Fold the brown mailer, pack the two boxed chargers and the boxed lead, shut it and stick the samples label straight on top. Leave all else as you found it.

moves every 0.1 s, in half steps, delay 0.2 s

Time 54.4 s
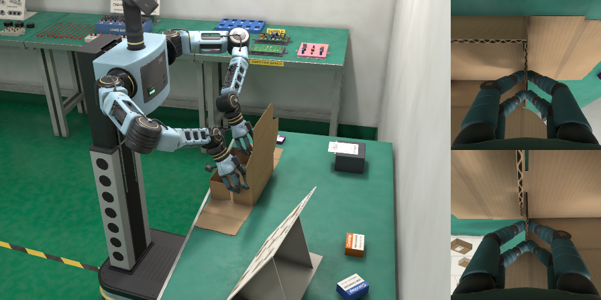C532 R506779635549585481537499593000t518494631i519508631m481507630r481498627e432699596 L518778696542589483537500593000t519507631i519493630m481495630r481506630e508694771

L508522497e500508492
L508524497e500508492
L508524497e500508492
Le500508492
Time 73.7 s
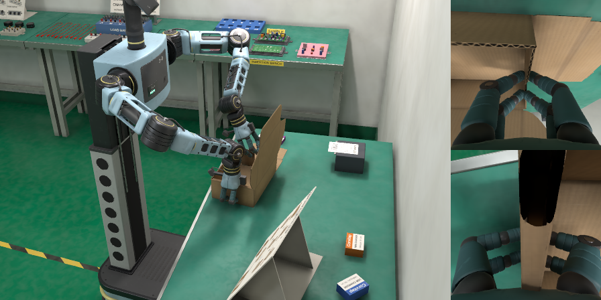C532 R497797639499600498538502592005t519493606i519514606m481513605r481492605e443703604 L521779695542589483537500593000t518507631i519492630m481491632r481503628e508694771

Lt500508500i500491500m500494499r500509502
Li500494500r500511502
Lt501503500i500497500r500512503
L503496503t501505500i500496500m500495499r500515502
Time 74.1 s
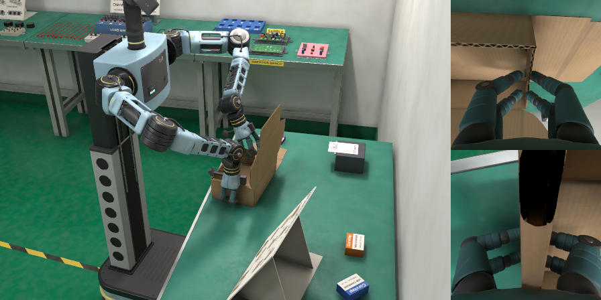C532 R497797639499600498538502593005t519493606i519514606m481513605r481492605e443703604 L521779695542589483537500593008t518512631i519487630m481487632r481507628e508694771

L499464524503500506500t500516500i500484501m500484500r500527501
L498434554506500511500t500527500i500473501m500473500r500540498
R494532500 L507436593510500518500t500535500i500464500m500464500r500536499
L520460626516500527500t500534500i500463499m500463499r500532499
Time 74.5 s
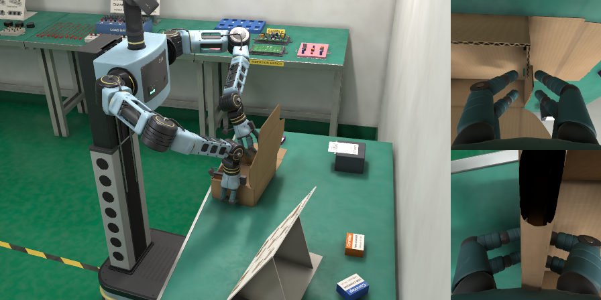C532 R498797639499600498538502593005t519493606i519514606m481513605r481492605e443703604 L521776698541590484537500593032t519525631i519477631m481476631r481529631e508693772

L530488647519498532500i500473499m500473499r500518500e459474616
L536500652519498535500t500513499i500484499
L536506655520498537500
L536508655520498537500
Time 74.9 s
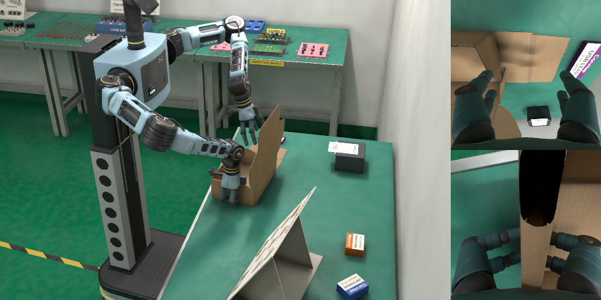C532 R498797639499600498538502593005t519492606i519514606m481513605r481492605e443703604 L523770718528595491538498593108t519563632i519438632m481438632r481565631e504687789

L536512655519500535500e449520578
L536522650517500531500
L528558623512500523500
L521590590
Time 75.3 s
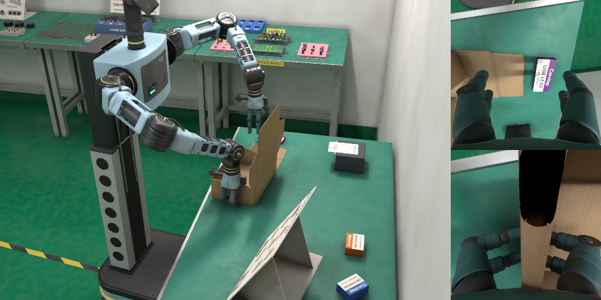C532 R498797639500600498538502593005t519492606i519514606m481513605r481492605e442703604 L528771740512599500538496593111t519566631i519434631m481434631r481566631e495687805

L512582554
L506550525
hold
hold
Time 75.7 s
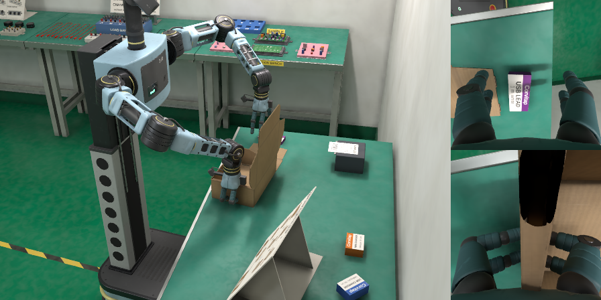C532 R498797639500600498538502592005t519492606i519514606m481513605r481492605e442703604 L532783758501600504538496592111t519566631i519434631m481434631r481566631e492692810

hold
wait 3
L500500494
hold
hold
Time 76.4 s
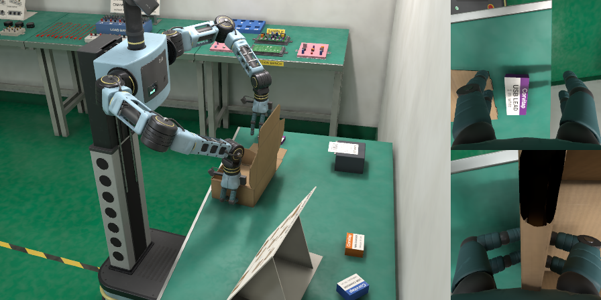C532 R498797639500600498538502593005t519492606i519514606m481513605r481492605e442703604 L532784759502600505538495592111t519566631i519434631m481434631r481566631e492693810

hold
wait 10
L538510487500502500500
L575520475500506500500
L596536465
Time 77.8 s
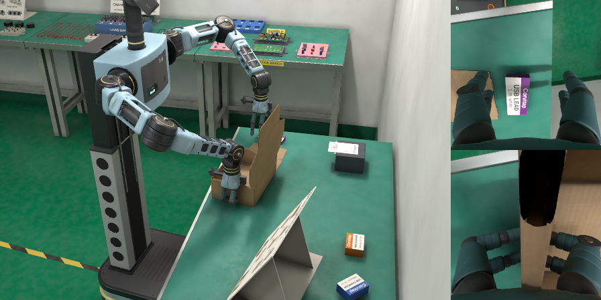C532 R498797639500600498538502593005t519492606i519514606m481513605r481492605e442703604 L531784759502600505538495592111t519566631i519434631m481434631r481566631e492693810

L593546462501506499500
L570548468501516499500
L548542474500528497500
L528528474500534497500
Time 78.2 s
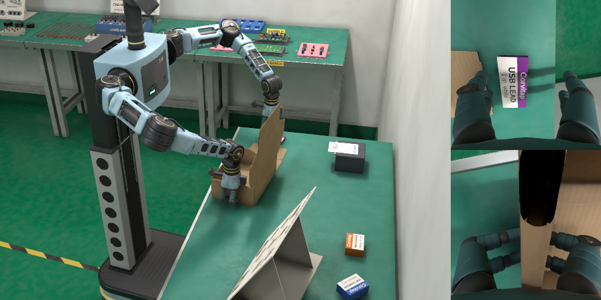C532 R498797639500600498538502593005t519492606i519514606m481513605r481492605e442703604 L544789755501600505541495591111t519566631i519434631m481434631r481566631e499695800

L515514470499534499500
L508506474499526496500
L505504480497520492500m500498499
L503502489490514482500m500496499
